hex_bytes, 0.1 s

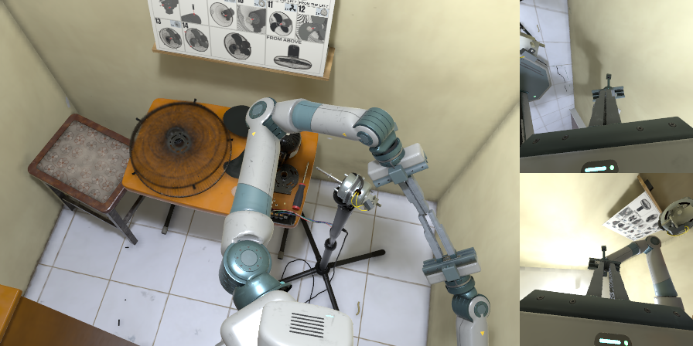R 382 1113 412, -45 -49 74, -82 56 -12, 13. L 368 1097 433, 54 70 -47, 82 -56 12, 2. Base. Camera 2259, -3 90 44, 100 3 0

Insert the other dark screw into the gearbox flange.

800800800800800800EB9800800800800800800F87800800800
